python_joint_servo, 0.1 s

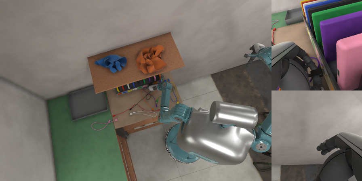R joints 136 6 -80 62 -90 102 -125, 471 -24 654, 0 0 -100, 100 0 0, 96, tips 15 -12 123, 21 106 124, 4 106 125. L joints -5 15 16 96 -30 -89 130, 303 556 21, 36 36 -86, 70 -72 -1, 2, tips 16 -36 105, 18 -62 107, 7 -44 63. Torso joints 408. Base. Camera -260 317 1653, 27 21 -94, 39 -92 -9
right.servo_j([2.374, 0.112, -1.397, 1.074, -1.571, 1.781, -2.173])
right.gripper.move(0.096)
right.move_thumb(0.015, -0.012, 0.123)
right.move_index(0.021, 0.106, 0.124)
right.move_middle(0.004, 0.106, 0.125)
left.servo_j([-0.081, 0.266, 0.283, 1.672, -0.524, -1.549, 2.269])
left.gripper.move(0.002)
left.move_thumb(0.016, -0.036, 0.105)
left.move_index(0.018, -0.062, 0.107)
left.move_middle(0.007, -0.044, 0.063)
torso.move(0.408)
base.move(0.000, 0.000, 0.000)

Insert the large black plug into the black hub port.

right.servo_j([2.373, 0.105, -1.399, 1.064, -1.572, 1.780, -2.177])
left.servo_j([-0.057, 0.277, 0.285, 1.647, -0.520, -1.541, 2.263])
left.gripper.move(0.000)
left.move_thumb(0.019, -0.044, 0.101)
left.move_index(0.020, -0.053, 0.103)
left.move_middle(0.007, -0.045, 0.063)
